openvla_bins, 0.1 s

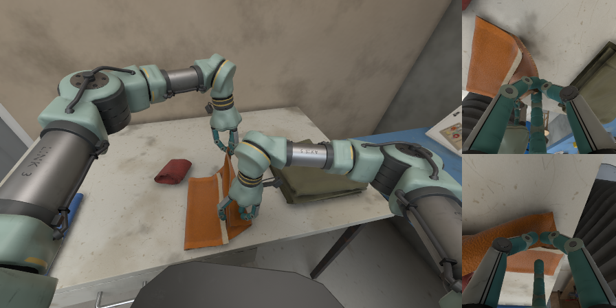R 29 174 580, -10 75 65, -23 62 -75, 32, tips 0 -10 147, 8 5 147, -45 26 147. L -4 -17 644, 11 79 60, 38 -59 71, 0, tips 0 4 147, 8 -1 148, -7 -9 148. Base. Head 6 42. Camera 1350, 0 -74 -67

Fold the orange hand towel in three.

129 130 130 127 127 128 58 128 128 128 128 128 128 128 128 128 128 128 128 128 128 128 78 128 128 128 128 128 128 128 128 128 128 128 128 128 128
